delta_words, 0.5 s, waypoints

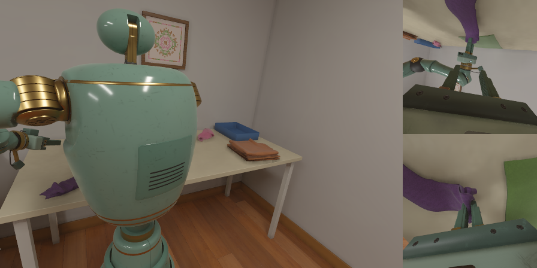R -529 490 1009, 0 100 -1, -52 0 85, 9. L -577 357 785, 19 34 92, -98 -1 20, 45. Base. Camera 564, 3 31 95, 99 -11 0

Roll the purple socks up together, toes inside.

R up 60 near 20 tipaway 6 ccw 6 tipleft 5 close 4 L cw 1 B500500500
